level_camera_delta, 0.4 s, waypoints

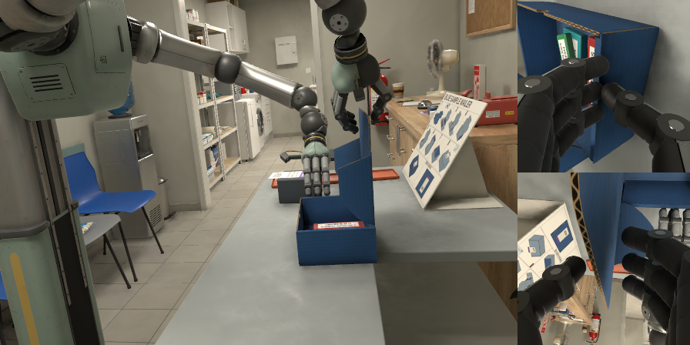R 208 114 917, 21 85 48, -98 17 14, 29, tips 0 -24 145, 23 23 147, 0 23 147, -23 23 146. L 119 311 1075, -10 64 -76, 9 77 63, 0, tips 0 7 144, 23 -6 147, 0 -8 147, -23 -5 147. Base. Camera 393, -2 22 97, 99 10 0

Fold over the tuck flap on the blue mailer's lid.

R502501499500500500491t500505500i500495500m500495500r500495500 L499507499501500500500t500499499i500505498m500503498r500505498 B500500500
